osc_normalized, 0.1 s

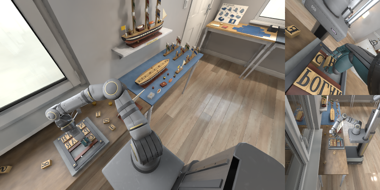R 369 164 67, -1 0 -100, -100 5 1, 34, tips 12 16 104, 18 61 105, 4 63 105. Base. Head -48 50. Camera -9 101 697, 43 -49 -76, -75 -67 0

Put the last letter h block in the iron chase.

[0.000, -0.009, -0.028, 0.000, 0.000, 0.000, 0.53, 0.000, 0.000, 0.000, 0.000, 0.000, 0.000, 0.000, 0.000, 0.000, 0.000, 0.000, 0.000, 0.000, 0.000]
